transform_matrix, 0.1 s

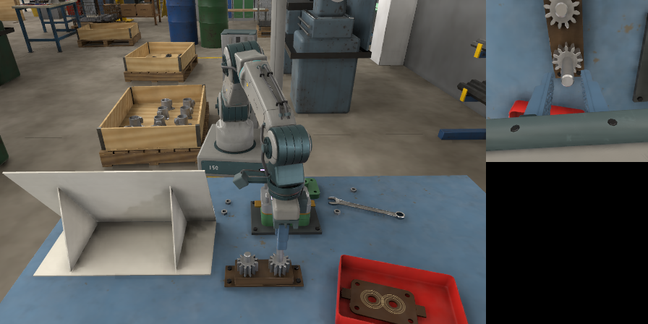R 682 182 124, 0 -1 -100, -99 -11 0, 32. Base. Camera 1234 164 635, -86 -10 -51, -11 99 -1
matrix: 0.106 -0.994 0.000 0.682 -0.994 -0.106 -0.006 0.182 0.006 0.001 -1.000 0.124; gripper: 0.032
base: 0.000 0.000 0.000

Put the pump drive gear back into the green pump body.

matrix: 0.106 -0.994 0.001 0.681 -0.994 -0.106 -0.006 0.181 0.006 0.000 -1.000 0.108
